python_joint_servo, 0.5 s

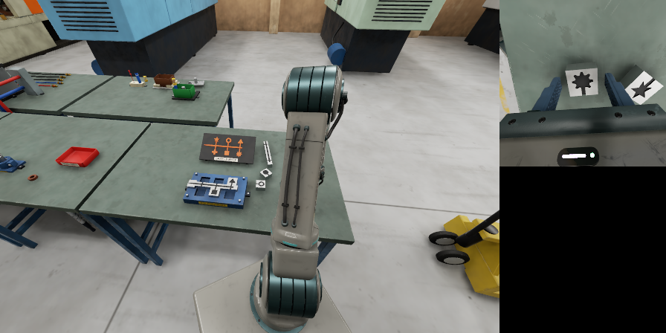R joints 29 32 -18 132 30 19 35, 322 -260 32, 0 -1 -100, 95 -31 1, 66. Torso joints 583. Base. Camera -3 117 735, 64 -28 -72, -40 -92 0
arm.servo_j([0.500, 0.566, -0.317, 2.304, 0.529, 0.327, 0.611])
arm.gripper.move(0.066)
torso.move(0.583)
base.move(0.000, 0.000, 0.000)

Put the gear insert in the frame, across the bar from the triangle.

arm.servo_j([0.507, 0.573, -0.309, 2.302, 0.535, 0.319, 0.606])
arm.gripper.move(0.034)
